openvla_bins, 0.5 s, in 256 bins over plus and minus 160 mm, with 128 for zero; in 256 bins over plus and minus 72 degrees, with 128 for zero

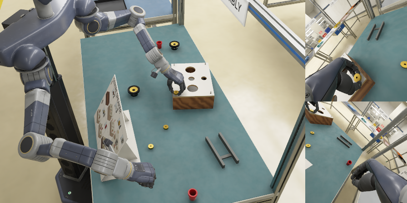R -31 290 1074, 5 72 69, 94 -27 21, 0, tips 15 43 124, 24 50 125, 6 51 125, -10 41 60, -21 41 55. L 123 -51 1601, 5 71 70, -95 -17 25, 18, tips 15 -31 124, 24 -65 125, 6 -63 125, -10 -43 55, -22 -42 51. Base. Camera 2012, -5 -72 -69

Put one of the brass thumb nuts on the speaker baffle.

128 128 128 128 128 128 0 128 128 128 128 128 128 128 128 128 128 128 128 128 128 128 127 128 129 131 171 169 8 128 128 128 128 128 128 128 128 128 128 128 128 128 128 128 128 128 128
